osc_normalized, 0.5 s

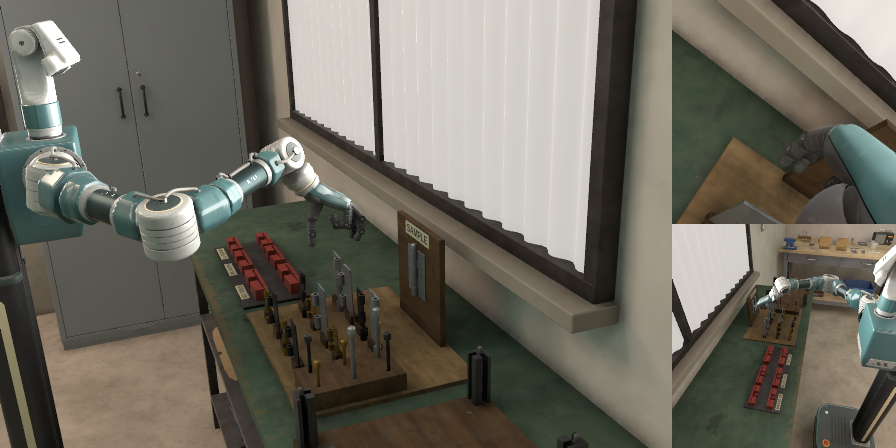R 612 -241 953, 0 0 -100, 100 0 0, 82, tips 15 -3 124, 24 93 126, 6 97 125, -10 40 66, -21 39 60. Base. Camera 187 -1647 1490, 28 90 -33, 95 -31 -6

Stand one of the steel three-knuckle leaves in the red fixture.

[-0.001, 0.001, -0.012, -0.005, -0.001, 0.000, 0.11, 0.000, 0.108, 0.000, 0.000, -0.111, 0.000, 0.000, -0.117, 0.000, 0.000, 0.000, 0.000, 0.000, 0.000, 0.000, 0.000, 0.000, 0.000]
